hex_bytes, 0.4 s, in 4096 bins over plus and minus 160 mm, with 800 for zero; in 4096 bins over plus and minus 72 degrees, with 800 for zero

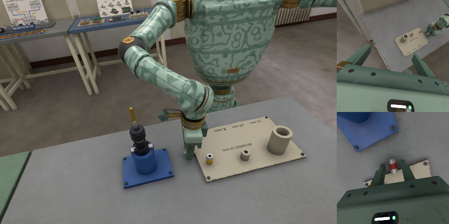R 21 491 405, -11 99 -1, -3 1 100, 40. L 515 140 558, -33 73 -60, -89 -2 46, 110. Base. Camera 1363, -6 62 78, 100 9 0

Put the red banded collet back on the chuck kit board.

8027FF80C800800800FF0800800800800800800000800800800
